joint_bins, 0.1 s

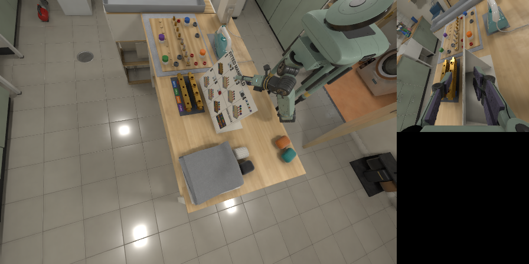R joints -62 81 38 96 64 97 64, 700 56 249, 28 -74 -62, -87 9 -49, 45. Torso joints 617. Base. Camera 1278 486 939, -30 -28 -91, -91 37 19

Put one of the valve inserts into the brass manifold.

126 131 125 123 125 132 130 95 128 128 128 128
